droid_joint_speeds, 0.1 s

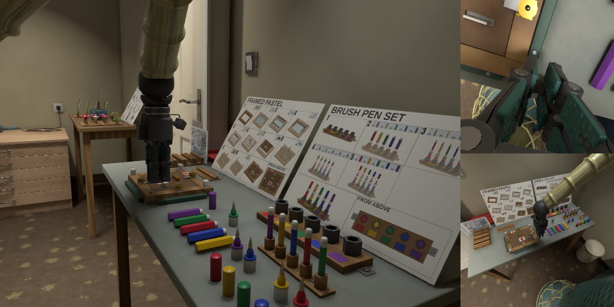R joints 139 27 40 128 -63 -52 81, 558 -88 885, 0 -1 -100, -17 -99 1, 11. Torso joints 521. Camera 161 -872 1124, 61 76 -21, 78 -62 2

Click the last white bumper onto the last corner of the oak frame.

[-0.13, -0.19, 0.06, -0.09, -0.03, 0.09, 0.12, 1.00, 0.004]
